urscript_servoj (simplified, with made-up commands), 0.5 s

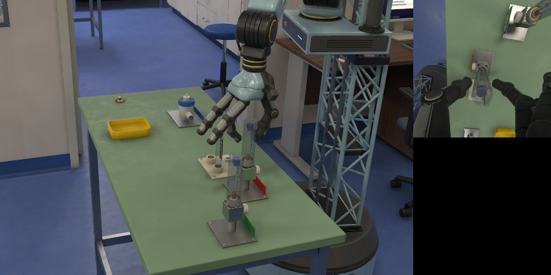R joints -64 53 -5 72 5 55 40, 466 721 180, 1 0 -100, 95 31 1, 44, tips 0 -34 176, 30 124 157, 0 33 178, -30 124 157. Torso joints 635. Camera 759 2028 791, -12 -90 -43, -99 12 3
servoj([-1.1134, 0.9311, -0.0911, 1.2582, 0.0791, 0.9540, 0.6947])
rq_move(182)
set_thumb([0.000, -0.034, 0.176])
set_index([0.030, 0.124, 0.157])
set_middle([0.000, 0.033, 0.178])
set_ring([-0.030, 0.124, 0.157])
set_torso([0.635])

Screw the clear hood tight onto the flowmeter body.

servoj([-0.9841, 0.9329, 0.1350, 1.2611, -0.1384, 0.9531, -0.1245])
rq_move(181)
set_thumb([0.000, -0.035, 0.176])
